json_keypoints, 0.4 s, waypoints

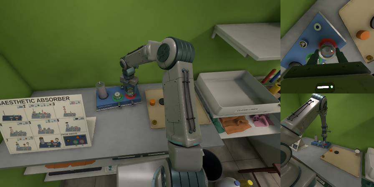R 618 118 93, -1 0 -100, -58 -82 1, 56. Base. Camera 3 139 723, 67 -10 -73, -15 -99 0
{"arm": {"points": [619.1, 118.2, 213.5, 639.8, 149.0, 93.2, 596.0, 86.8, 93.8]}, "base": [0.0, 0.0, 0.000]}

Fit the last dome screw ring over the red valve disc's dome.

{"arm": {"points": [619.4, 118.5, 207.0, 637.2, 145.1, 86.8, 599.1, 91.1, 87.3]}}
